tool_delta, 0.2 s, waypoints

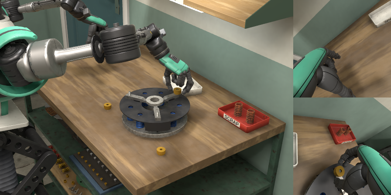R 109 700 1327, -1 100 -2, 95 0 -31, 35, tips 14 22 124, 23 71 125, 6 72 125, -10 41 60, -21 39 55. L -194 649 1625, 1 100 0, -83 0 -55, 72, tips 16 13 123, 15 -106 124, 6 -43 74, -10 -40 66, -22 -39 59. Base. Camera 796, 0 48 87, 100 0 0

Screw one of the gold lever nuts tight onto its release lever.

R500499501501501440501t500500500i500500500m501500500r500500504l500500502 L500500500500500500501t500500500i500500500m500500500r500500500l500500499 B500500500
